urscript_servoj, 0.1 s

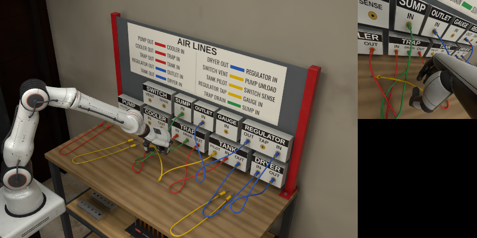R joints 31 15 109 22 23 -21, 638 -256 113, 13 21 -97, 83 -56 -1, 11, tips 24 43 155, 25 89 157, 9 61 105, -14 58 93, -30 56 85. Torso joints 439. Base. Camera -499 -1284 1251, 67 53 -53, 62 -78 0
servoj([0.5365, 0.2624, 1.9035, 0.3764, 0.4081, -0.3633])
rq_move(235)
set_thumb([0.024, 0.043, 0.155])
set_index([0.025, 0.089, 0.157])
set_middle([0.009, 0.061, 0.105])
set_ring([-0.014, 0.058, 0.093])
set_little([-0.030, 0.056, 0.085])
set_torso([0.439])
set_base([0.000, 0.000, 0.0000])

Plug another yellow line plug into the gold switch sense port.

servoj([0.5322, 0.2822, 1.9206, 0.4321, 0.3564, -0.3878])
set_index([0.025, 0.086, 0.156])
set_middle([0.009, 0.062, 0.105])
set_little([-0.030, 0.056, 0.084])
